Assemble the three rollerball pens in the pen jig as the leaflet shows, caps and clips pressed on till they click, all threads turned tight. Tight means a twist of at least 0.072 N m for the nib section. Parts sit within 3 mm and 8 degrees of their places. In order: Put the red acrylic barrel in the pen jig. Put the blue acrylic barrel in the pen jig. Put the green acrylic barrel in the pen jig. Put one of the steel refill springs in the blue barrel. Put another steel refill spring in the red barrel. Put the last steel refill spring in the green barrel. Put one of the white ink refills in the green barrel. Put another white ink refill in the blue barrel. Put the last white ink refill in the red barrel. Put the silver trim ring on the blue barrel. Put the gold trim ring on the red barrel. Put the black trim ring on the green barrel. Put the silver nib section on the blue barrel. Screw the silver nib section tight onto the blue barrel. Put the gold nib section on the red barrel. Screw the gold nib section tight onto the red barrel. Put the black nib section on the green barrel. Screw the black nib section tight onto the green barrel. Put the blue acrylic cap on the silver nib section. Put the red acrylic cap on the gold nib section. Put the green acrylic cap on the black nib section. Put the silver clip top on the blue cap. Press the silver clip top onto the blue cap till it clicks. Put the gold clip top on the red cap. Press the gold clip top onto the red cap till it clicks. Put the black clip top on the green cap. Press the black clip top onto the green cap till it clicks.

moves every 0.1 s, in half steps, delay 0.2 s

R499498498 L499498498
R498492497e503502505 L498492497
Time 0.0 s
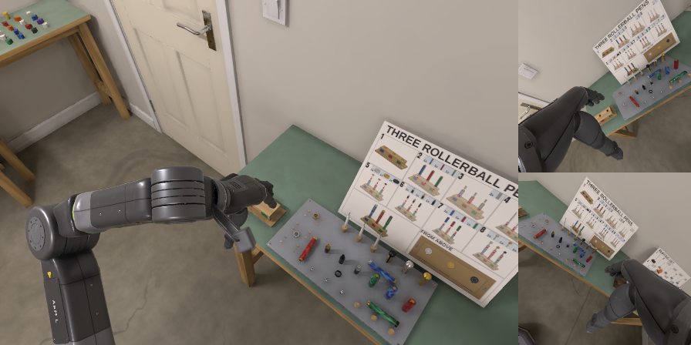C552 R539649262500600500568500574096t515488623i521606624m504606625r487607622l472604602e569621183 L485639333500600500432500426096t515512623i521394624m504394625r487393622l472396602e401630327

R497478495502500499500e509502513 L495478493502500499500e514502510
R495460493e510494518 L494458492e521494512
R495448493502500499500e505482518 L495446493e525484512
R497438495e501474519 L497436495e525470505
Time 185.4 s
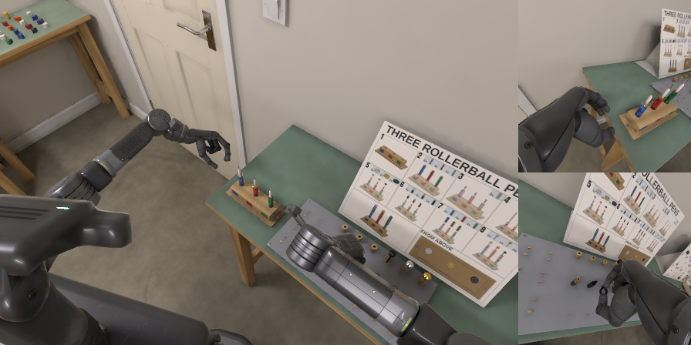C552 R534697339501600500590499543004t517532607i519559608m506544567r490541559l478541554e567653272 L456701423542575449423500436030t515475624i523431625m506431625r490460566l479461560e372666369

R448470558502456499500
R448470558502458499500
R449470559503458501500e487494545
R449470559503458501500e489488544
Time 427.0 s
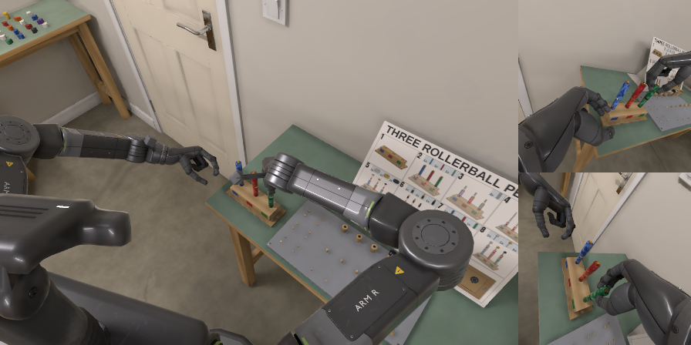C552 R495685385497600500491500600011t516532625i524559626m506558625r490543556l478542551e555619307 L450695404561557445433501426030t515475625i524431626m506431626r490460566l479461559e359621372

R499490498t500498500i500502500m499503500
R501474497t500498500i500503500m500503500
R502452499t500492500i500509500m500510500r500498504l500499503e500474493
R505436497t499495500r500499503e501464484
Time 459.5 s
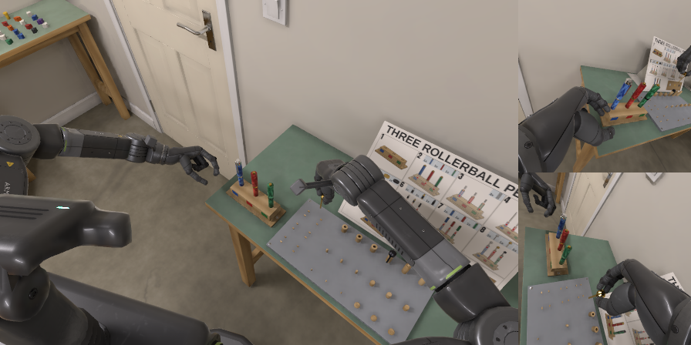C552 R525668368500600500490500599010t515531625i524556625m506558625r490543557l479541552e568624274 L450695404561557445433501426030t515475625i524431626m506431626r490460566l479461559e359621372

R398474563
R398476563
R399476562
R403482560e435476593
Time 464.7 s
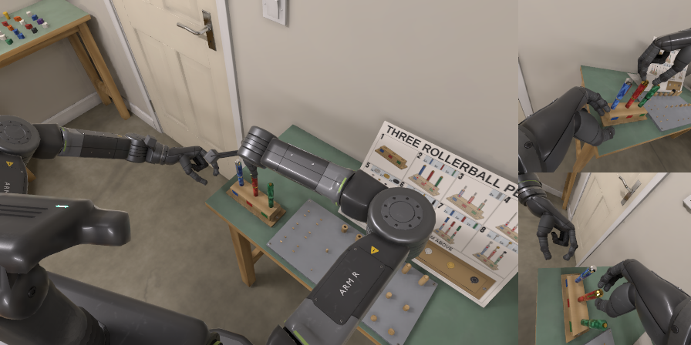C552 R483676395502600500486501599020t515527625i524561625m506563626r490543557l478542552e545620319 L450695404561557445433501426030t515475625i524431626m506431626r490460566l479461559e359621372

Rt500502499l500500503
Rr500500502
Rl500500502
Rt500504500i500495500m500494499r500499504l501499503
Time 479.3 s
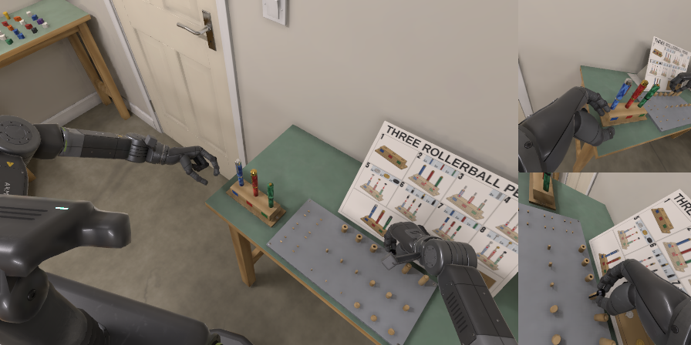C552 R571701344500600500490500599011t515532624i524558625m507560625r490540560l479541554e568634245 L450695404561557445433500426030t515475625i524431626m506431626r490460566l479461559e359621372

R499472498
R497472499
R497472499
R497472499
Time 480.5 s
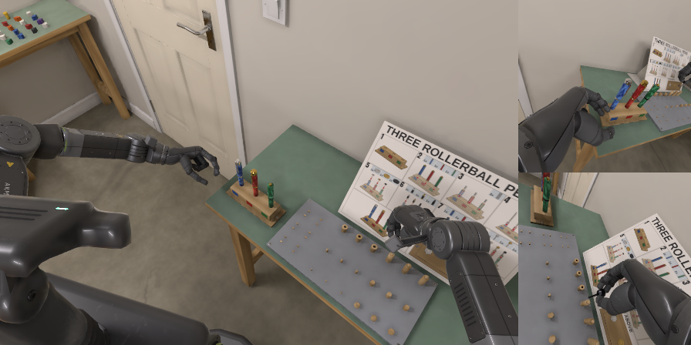C552 R567683346500600500490500599011t515533624i524558625m506559626r490542558l478541553e568633244 L450695404561557445433501426030t515475625i524431626m506431626r490460566l479461559e359621372

R396464554e507476570
R395466552
R394466554
R394466554
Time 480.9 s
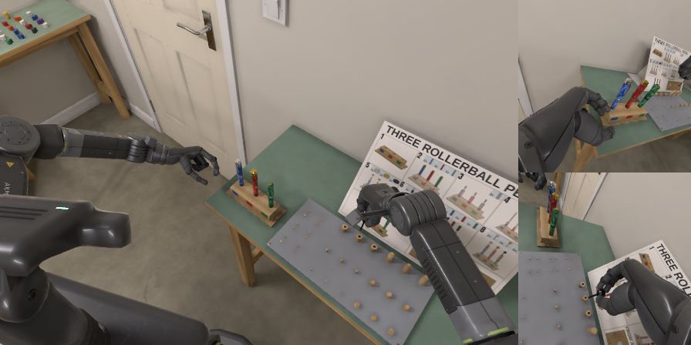C552 R549675356500600500490500599011t515533624i524558625m506559626r490542558l478541553e569630256 L450695404561557445433500426030t515475625i524431626m506431626r490460566l479461559e359621372

R395466555
R396466554e481466600
R396466554e474462600
R398468553e467462600
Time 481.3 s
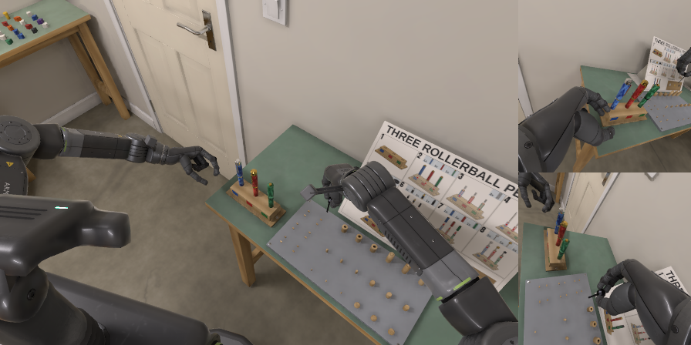C552 R529669366500600500490500599011t515533624i524558625m506559626r490542558l478541553e569625273 L450695404561557445433500426030t515475625i524431626m506431626r490460566l479461559e359621372

R396468554
R400474552
R403488550
R424512538
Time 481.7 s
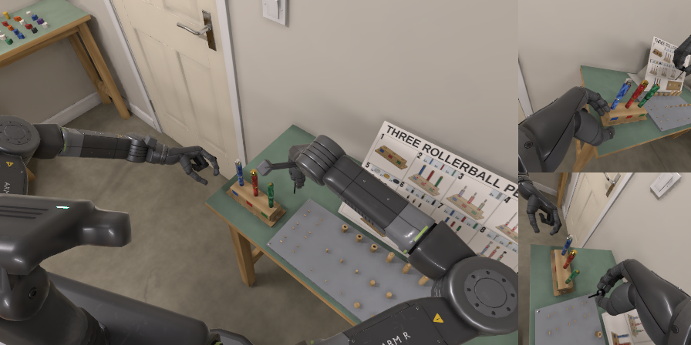C552 R509663377500600500490500599011t515533624i524558625m506559626r490542558l478541553e562618292 L450695404561557445433501426030t515475625i524431626m506431626r490460566l479461559e359621372

R454540522e475506544
R485556506
R499556498
R502546496
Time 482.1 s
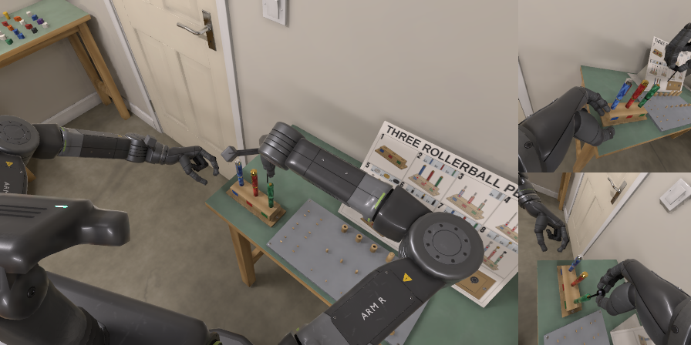C552 R494665385500600500490500599011t515533624i524558625m506559626r490542558l478541553e555617306 L449695404561557445433501426030t515475625i524431626m506431626r490460566l479461559e359621372

R501534497t500506499m500496498
R499522498
hold
hold
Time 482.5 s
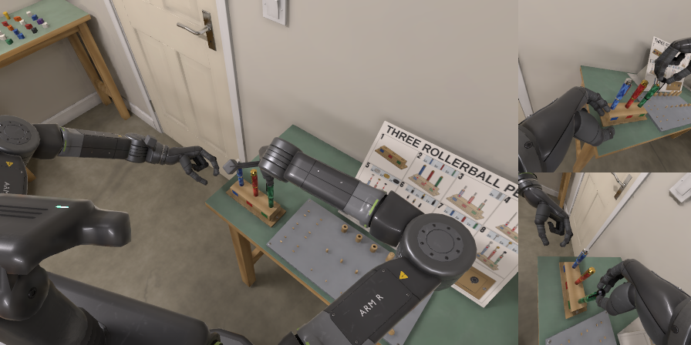C552 R494675385500600500490500599011t515533624i524558625m506559626r490542558l478541553e555621307 L450695404561557445433501426030t515475625i524431626m506431626r490460566l479461559e359621372

R501498497
hold
hold
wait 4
R502498496
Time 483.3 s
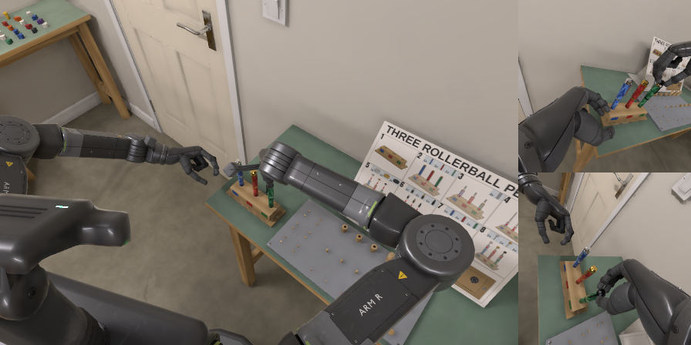C552 R494676385500600500490500599011t515532625i524558625m506559625r490542558l478541553e555622307 L450695404561557445433501426030t515475625i524431626m506431626r490460566l479461559e359621372

hold
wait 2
R500500500498502497500
R503502501
R500504500498502497500
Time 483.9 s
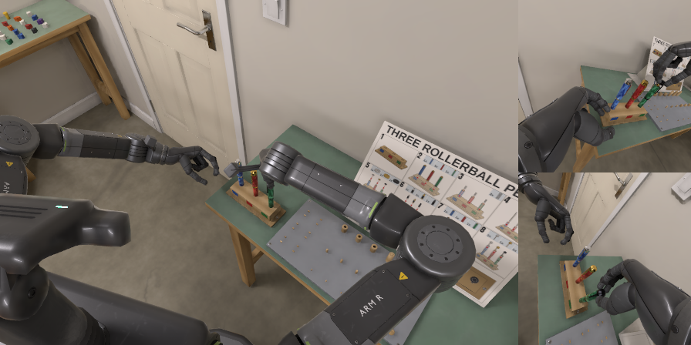C552 R494676385500600500490500599011t515532625i524558625m506559625r490542558l478541553e555622307 L450695404561557445433501426030t515475625i524431626m506431626r490460566l479461559e359621372

R499504498
R499504498
R499502498
R501500497
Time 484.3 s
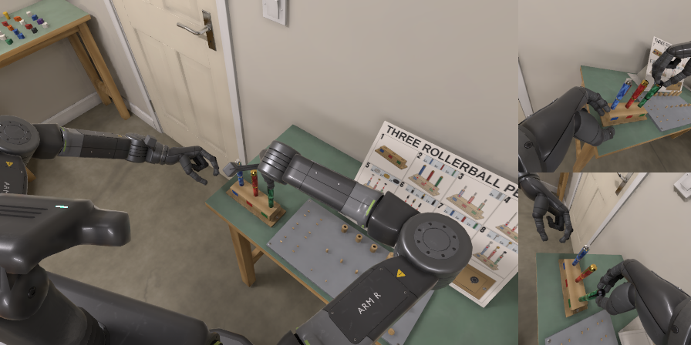C552 R494677385502600499491502600011t515532625i524558625m506559625r490542558l478541553e555622308 L450695404561557445433501426030t515475625i524431626m506431626r490460566l479461559e359621372

R502500499
R502500499
R499502498
hold
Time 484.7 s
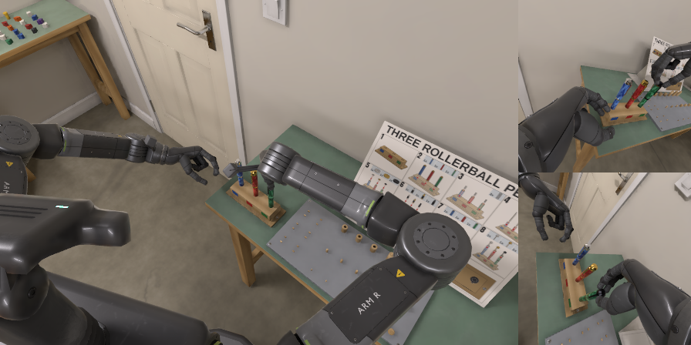C552 R495678385502600499491502600011t515532625i524558625m506559625r490542558l478541553e555622308 L450695404561557445433501426030t515475625i524431626m506431626r490460566l479461559e359621372

hold
hold
R501498497500502500500t500503499i500498499m500499499
R501498497500504500500t501500500i500499500m500499500
R499498498500502500500t500499500i500501500m500501500
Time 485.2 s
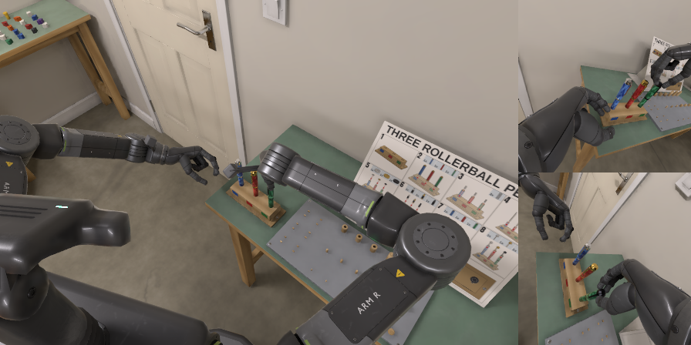C552 R494679385502600499491502600011t515532625i524558625m506559625r490542558l478541553e555622308 L450695404561557445433501426030t515475625i524431626m506431626r490460566l479461559e359621372

R499496498500498500500t500499500i500502500m500502500
R501490497t500498500i500503500m500503500
R502484496501498502500t500497500i500503500m500503500
R501478494t500498500i500504500m500503500r500500501l500500501
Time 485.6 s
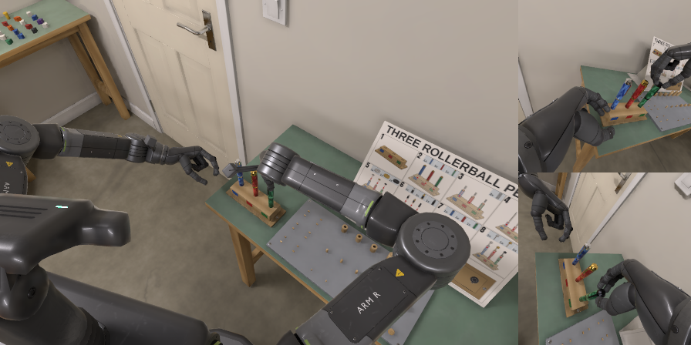C552 R494679385502600498492502600014t515530625i524559625m506560625r490542558l478541553e554622308 L450695404561557445433501426030t515475625i524431626m506431626r490460566l479461559e359621372

R501480494502500503500t500500499r500500502l501498503
R501486494
Rr500497504l501498503
Rt500501500r500498504l500500502
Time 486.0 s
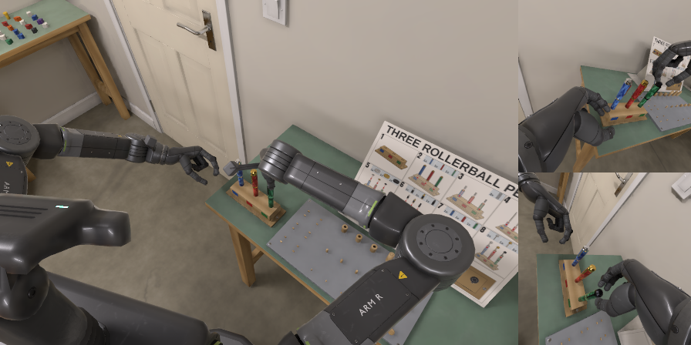C552 R495675384501600499491501600019t515528625i524563625m506563625r490542559l478540554e555621307 L450695404561557445433501426030t515475625i524431626m506431626r490460566l479461559e359621372

Rl500500502
Rr500500502l500500502
Rt500504500i500495500m500495500r500501503l500500503
Rt500504500
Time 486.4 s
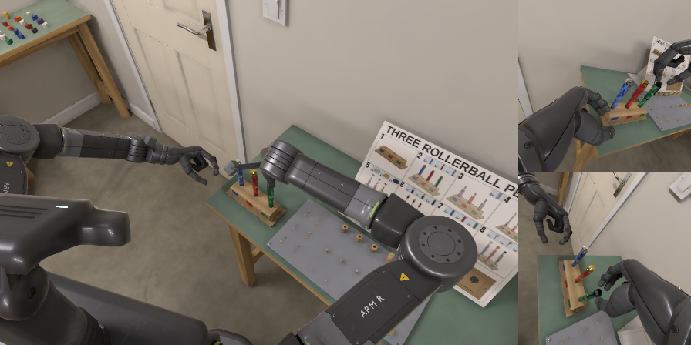C552 R495675384500600499491501600019t515530624i524564625m506564625r490539564l479539557e555621306 L450695404561557445433501426030t515475625i524431626m506431626r490460566l479461559e359621372

Rt500504500i500495500m500495500
Rt500504500i500495500m500495500
Rt500504500i500495500m500495500
R499496498t500504500i500495500m500495500
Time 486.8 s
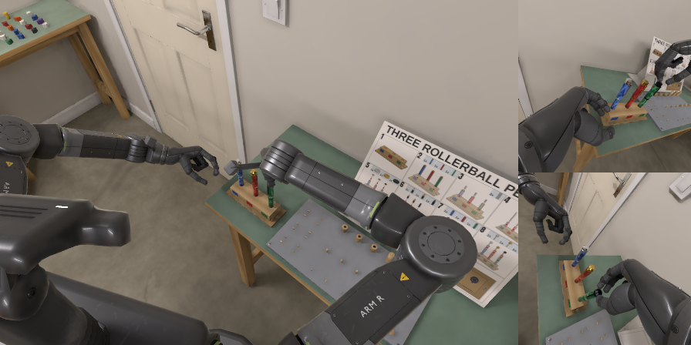C552 R495675384500600499491501600009t515534624i524558625m506559625r490540566l478539560e555621306 L450695404561557445433501426030t515475625i524431626m506431626r490460566l479461559e359621372

Rt500504500i500494500m500495500
Rt500504500m500496500
Rt500504500
Rm500499500
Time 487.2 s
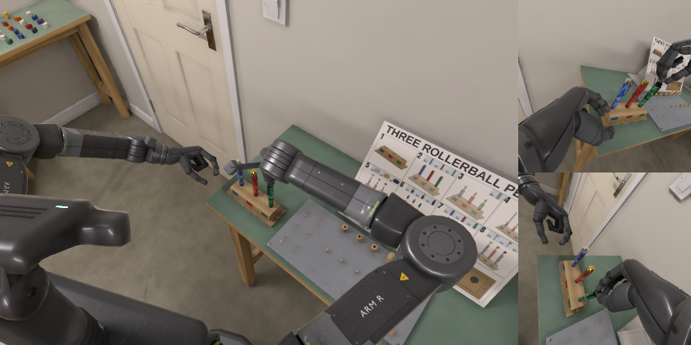C552 R495675384500600499491501600000t515539624i524552626m506552625r490540566l478539560e555621306 L450695404561557445433501426030t515475625i524431626m506431626r490460566l479461559e359621372

R501502497t500507497i499496498m500496498r500500499l500500499
R501510497t502516493i497492496m499492495r500500497l501500497
R501516497t502518492i497491496m499491495
R499518498t501508497i498496498m500496498r500500497l502501497
R501522497t501501500i500499500m501500501r500500497l501501497e498504504
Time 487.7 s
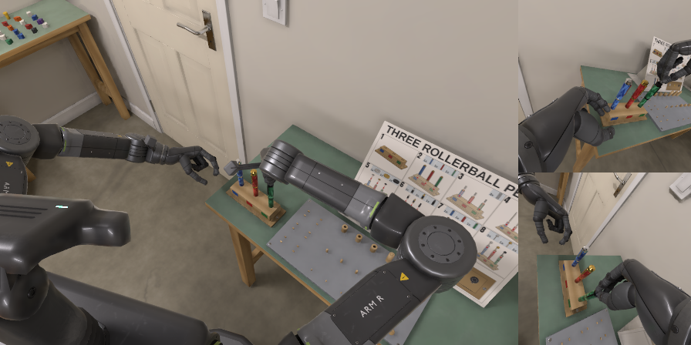C552 R495676384500600499491501600000t515542623i524549625m506550625r490540565l479539559e556622306 L450695404561557445433501426030t515475625i524431626m506431626r490460566l479461559e359621372

R501526497t501511496i498495498m500496498
R502528496t502521491i497489496m499492496r499500497l500500498
Rt503527487i496488494m499490494r499500497l500500498
R504522495t503525488i496487494m500490495l500500498
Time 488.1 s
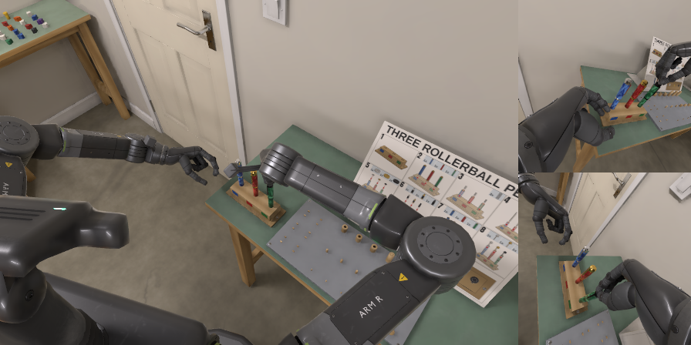C552 R494676385500600501491499600000t515542624i524549625m506548623r491540561l480540555e555622306 L449695404561557445433501426030t515475625i524431626m506431626r490460566l479461559e359621372

R505514494t503519492i496488495m501493497r500501498
R504504495t502512495i498490496m501496498l500501499
R504496495t501507498i500493498m501499500r500502500l500501500
R502492496i500495498r500501501l500500501
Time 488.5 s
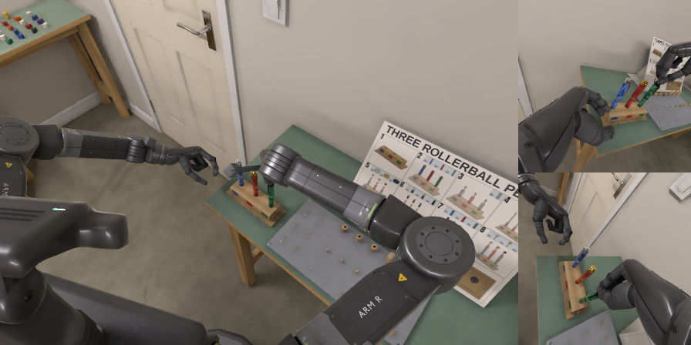C552 R494677385500600501491499600000t515545623i522550626m505546623r490540559l479540553e555622307 L449695404561557445433501426030t515475625i524431626m506431626r490460566l479461559e359621372

hold
Rt500509497r500500501
Rt500509496l500500501
Rt500510496i498494497m499496498
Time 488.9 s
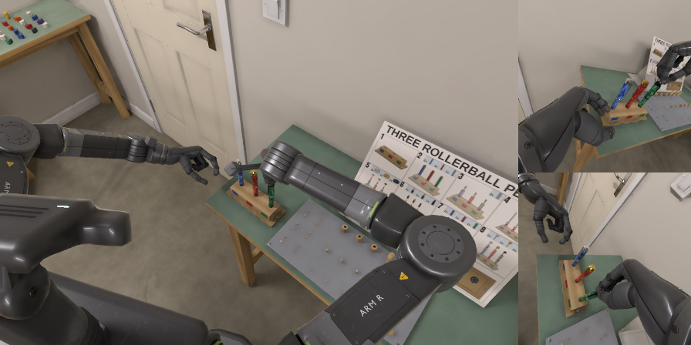C552 R495676384500600499491501600000t516543624i524550626m506548624r490542559l479540553e555621306 L450695404561557445433500426030t515475625i524431626m506431626r490460566l479461559e359621372

Rt501511495i497493497
Rt501514494i497492496m499494496
Rt501515493i497491496r500500499l501500499
hold
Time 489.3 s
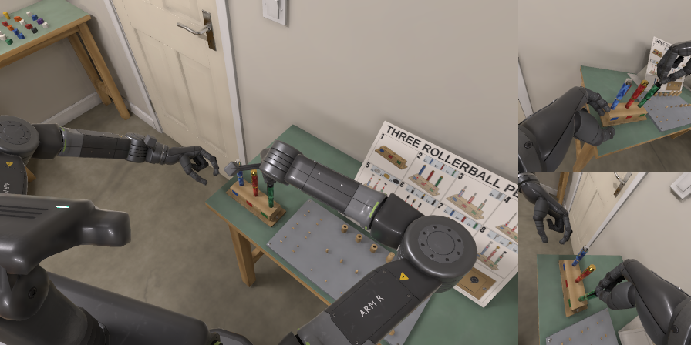C552 R495676384500600499491501600000t516544623i524550625m506548624r490542560l478540554e555621306 L450695404561557445433501426030t515475625i524431626m506431626r490460566l479461559e359621372

R499498498500502500500t501507496i499497498m500501499r500500501l501500501
R499498498500504500500t499492500i501508500m500511501l500499504
Rt499483501i501515501m500518502r500499507l500499503
R499498498500498500500t499482502i501512501m500517503
R500502500i500509501l500500502
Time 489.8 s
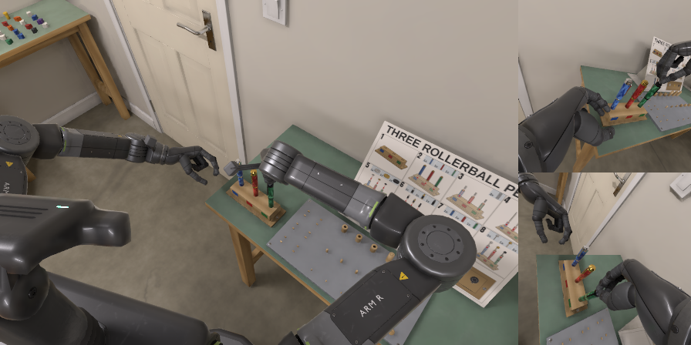C552 R495676384500600499492501600000t516545622i524552625m505550623r490542560l479540555e555621307 L450695404561557445433501426030t515475625i524431626m506431626r490460566l479461559e359621372

R499510503i499504500m500503500
R499516503
R498516501l500500502
Rt500501501i500499500m501499500
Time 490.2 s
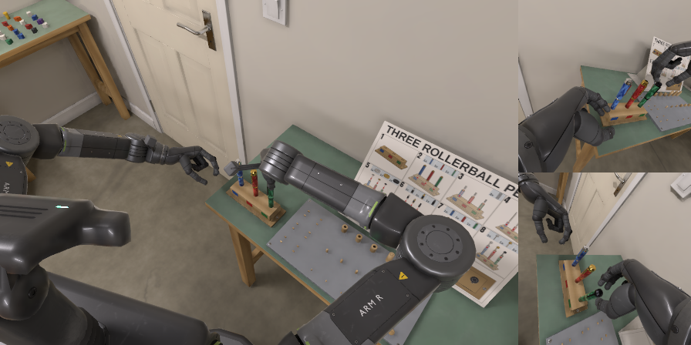C552 R495677385500600499492501600024t515527624i524566626m506567626r490541566l478539558e555622307 L450695404561557445433501426030t515475625i524431626m506431626r490460566l479461559e359621372

R501502497
Ri500499499
hold
hold
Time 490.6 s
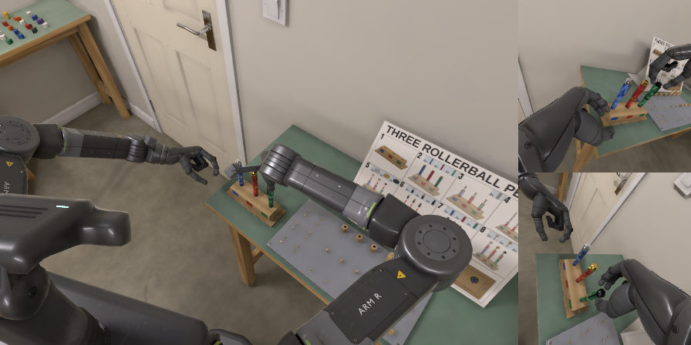C552 R495679385500600499491501600023t515527625i524566626m506566626r490541566l478539560e555623307 L450695404561557445433501426030t515475625i524431626m506431626r490460566l479461559e359621372

Rt500506500i500496501m500494500
Ri500496501
Rt500506500i500495500m500494500
Rt500506499i500493499m500494499
Rt500501499i500493499m500499499
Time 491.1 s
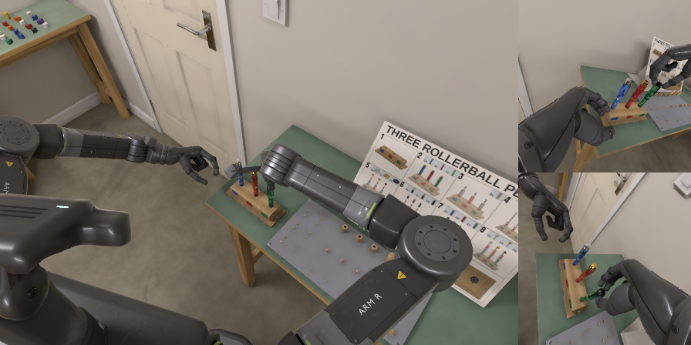C552 R495679385500600499491501600015t515532625i524563626m506561626r490541566l478539560e555623307 L450695404561557445433501426030t515475625i524431626m506431626r490460566l479461559e359621372

Rt500504499i500499500m500498499
Rt501509498i499499499m500497499r500500499l501500499
Rt501510497r500500497l501500497
Rt501509498i499497499
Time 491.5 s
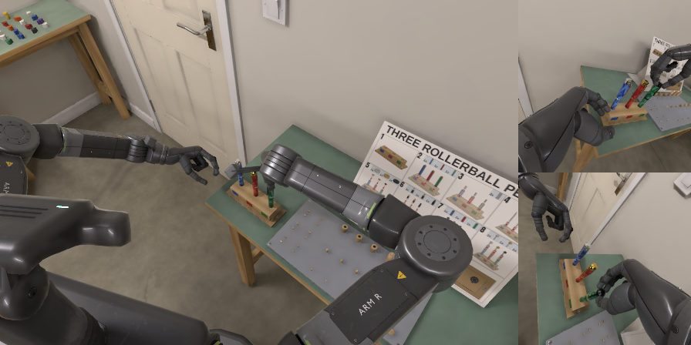C552 R495679385500600499491501600012t515532625i524558626m507560625r490541566l478539560e555623307 L450695404561557445433501426030t515475625i524431626m506431626r490460566l479461559e359621372

Rt501507498m499496498r500500497
Ri499495499m499495498r500500497l500500498
Rt501507498l500500498
R499496498r500500497l500500498
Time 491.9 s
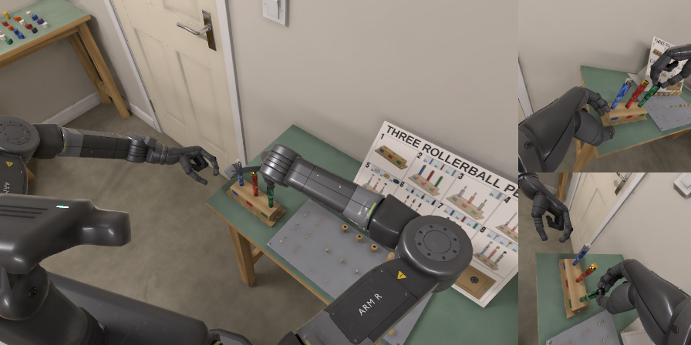C552 R495679385500600499491501600011t515534625i524560626m507560626r490541563l479539557e555623307 L450695404561557445433501426030t515475625i524431626m506431626r490460566l479461559e359621372

R499492498t501508498l500501498
R499490498
Ri499497499m500497499r499501499
hold
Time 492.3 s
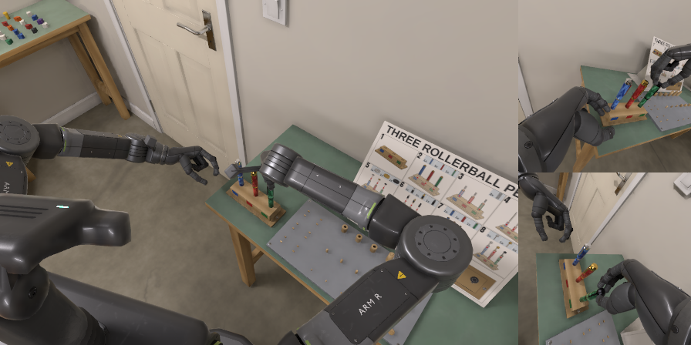C552 R495679385500600499491501600010t515534625i524560626m506559626r490540560l479540555e555623307 L450695404561557445433501426030t515475625i524431626m506431626r490460566l479461559e359621372

hold
hold
hold
R501498497502496499500
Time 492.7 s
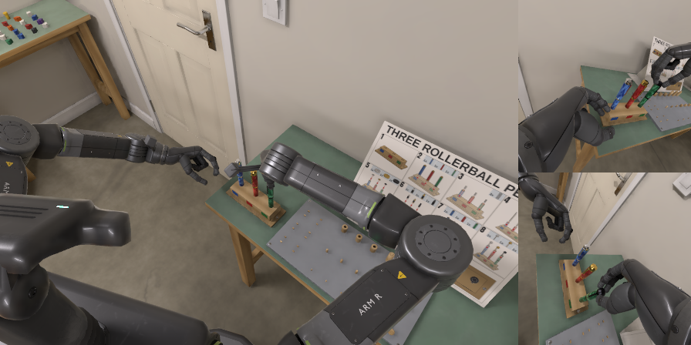C552 R495678385500600499491501600011t515534625i524560626m506559626r490541559l478540554e555623307 L450695404561557445433501426030t515475625i524431626m506431626r490460566l479461559e359621372

R501500497502494499500
R501502497500494500500
R499502498500496500500
R499500498500496500500
hold
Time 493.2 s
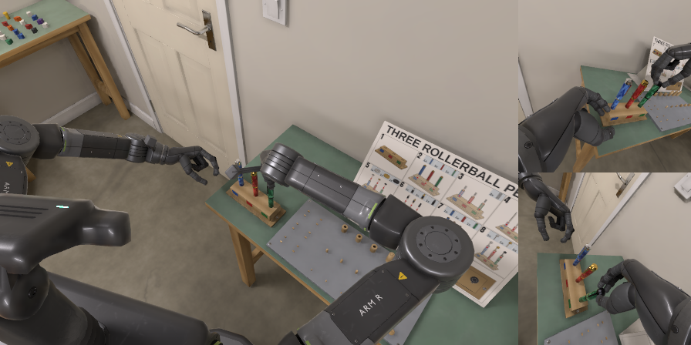C552 R495678385501600500489500599011t515534625i524560626m506559626r490541559l478540554e555623307 L450695404561557445433501426030t515475625i524431626m506431626r490460566l479461559e359621372

hold
Rt500507498i500496498r500501499l500500499
hold
R502498499500502500500t500504499i500498499m500498499
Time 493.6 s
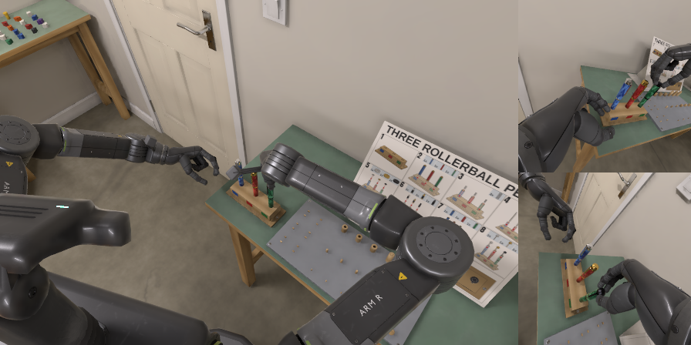C552 R494679385500600500487500599011t515534625i524560626m506559626r490541559l478540554e556623307 L450695404561557445433501426030t515475625i524431626m506431626r490460566l479461559e359621372

R502498499500504500500t501500500i499500501m500499500r500499501l500500501
R499498498t500499500i499501501m500501500r500499501
R498498497500500500500t500498500i499502500m500502500
R498490497500496500500t500498500i500503500m500503500
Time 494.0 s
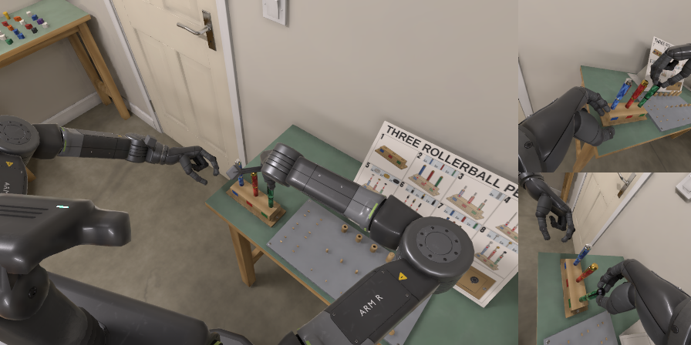C552 R495679385500600500488501599012t515533625i524561626m506560626r490542558l478540553e556623307 L450695404561557445433501426030t515475625i524431626m506431626r490460566l479461559e359621372

R499476498t500498500i500503500m500503500
R495456503t500493500i500507500m500508500r500500502l501500502e496474501
R486440512500496500500r500498503l501499503
R466440528500490500500m500505499r500498503l501499504
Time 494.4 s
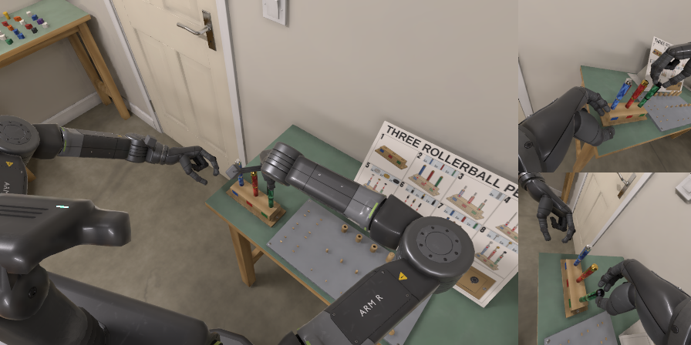C552 R495677385500600500487501599017t515531625i523563626m506562626r490541559l478540554e555623307 L450695404561557445433501426030t515475625i524431626m506431626r490460566l479461559e359621372

R443460548500488500500r500499503l501499503
R426480565500486500500l500500502
R419492573500488500500r500500502l500500502e428494576
R424508566501488502500r500500502
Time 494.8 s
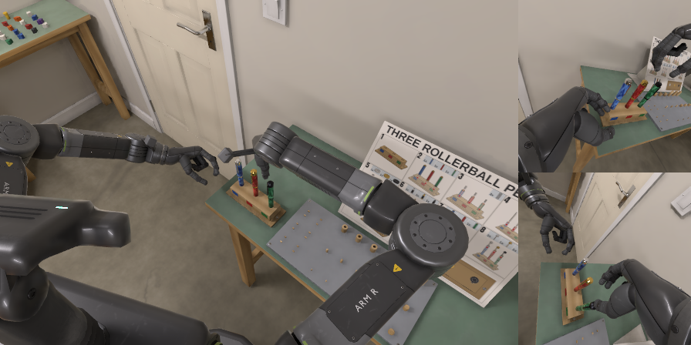C552 R489667390500600499482501598029t515525625i523569626m506569625r490539563l479539558e551617312 L450695404561557445433501426030t515475625i524431626m506431626r490460566l479461559e359621372

R439530552503488501500r500501501
R461548532503490501500r500501501
R483550514
R497540502
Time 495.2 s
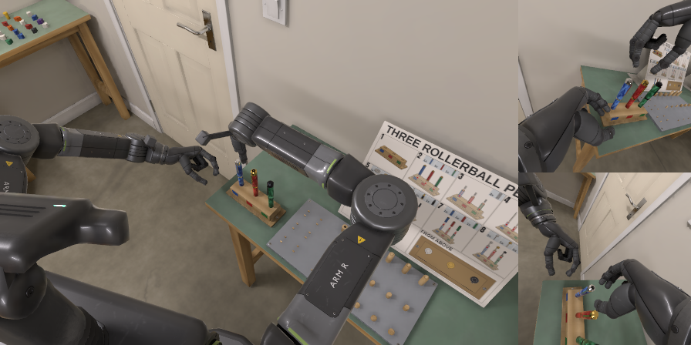C552 R474669403500600499474501597030t515524625i523569626m506569625r490539565l478539560e538618324 L449695404561557445433501426030t515475625i524431626m506431626r490460566l479461559e359621372

R503530498
R502518496
R502510496500500500500
hold
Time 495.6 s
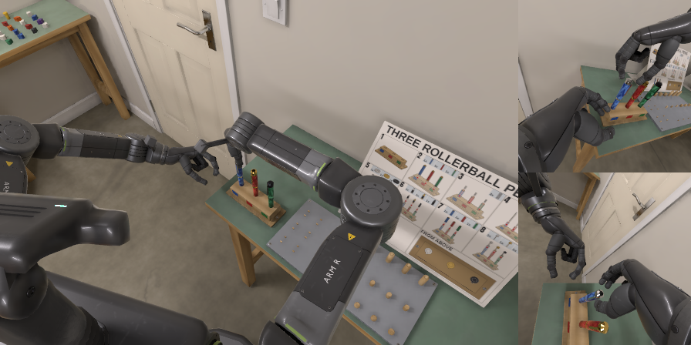C552 R472677405500600500472500596030t515524625i523569626m506569625r490540566l478539560e536623327 L450695404561557445433501426030t515475625i524431626m506431626r490460566l479461559e359621372

hold
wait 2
Rt500507499i500493499m500496500
hold
Rm500496500
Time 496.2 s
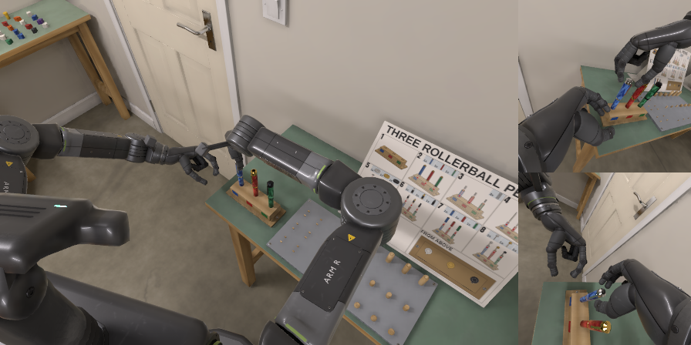C552 R472679405500600500472500596029t515524625i523569626m506569625r490540566l478539560e536624327 L449695404561557445433501426030t515475625i524431626m506431626r490460566l479461559e359621372

Rt500504500i500496500m500496500
Ri500496500m500496500
Rt500503500m500496500
Rt500504500i500495500m500495500
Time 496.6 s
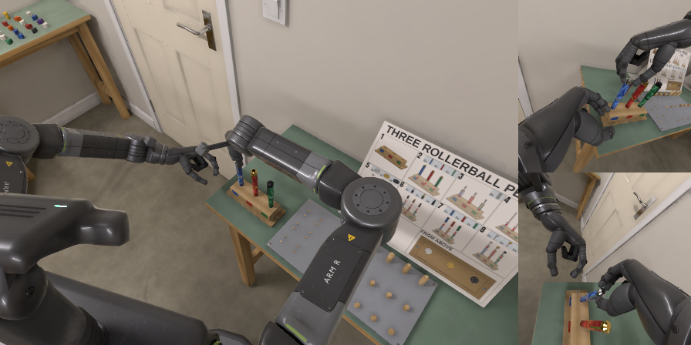C552 R472679405500600500472500596016t515532624i523562625m506564625r490540566l478539560e536624327 L449695404561557445433501426030t515475625i524431626m506431626r490460566l479461559e359621372

Rt500499500i500501500
Rt500501500i500499500m501500500
Rt501506498i500498499m500499499l501500499
Rt501510498i500496499m500498499r500500497l501500497
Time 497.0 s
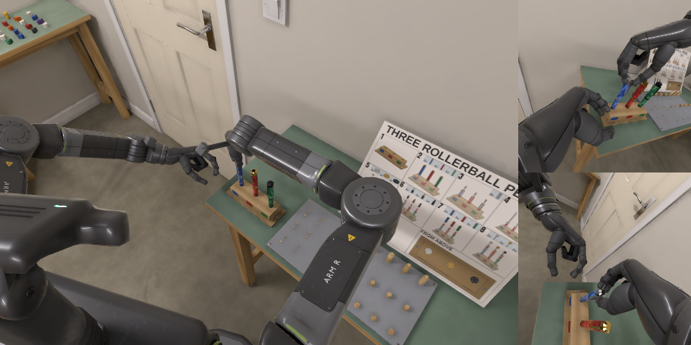C552 R472679405500600500472500596013t515531625i524560626m506560626r490540566l478539560e536624327 L450695404561557445433501426030t515475625i524431626m506431626r490460566l479461559e359621372

Rt501507498
Rm500497499r500500497
Rr500500497l500500498
Rl500500498
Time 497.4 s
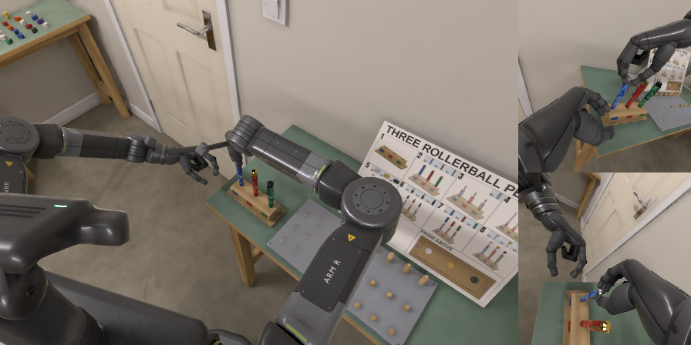C552 R472679405500600500472500596011t515533624i524559625m506560625r490540563l479539557e536624327 L450695404561557445433501426030t515475625i524431626m506431626r490460566l479461559e359621372

Rr500500497l500500498
Rt500507499r500501498l500501498
Rt500507498r500501498
Ri499496499l500501498
Rm500496498r500501498
hold
R501498497500504500500r500501499l500501499
R501498497500524500500t501508498r499501499
